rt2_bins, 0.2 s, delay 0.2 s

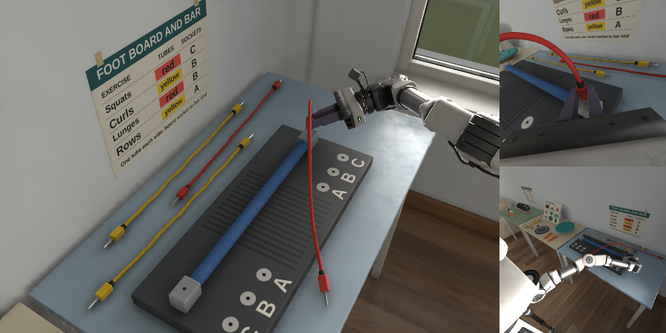R 970 -262 118, 75 56 -34, 60 -80 1, 17. Base. Camera 648 675 855, 36 -64 -68, -88 -48 0

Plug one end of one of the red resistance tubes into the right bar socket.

0 128 128 127 128 128 128 255 128 128 128
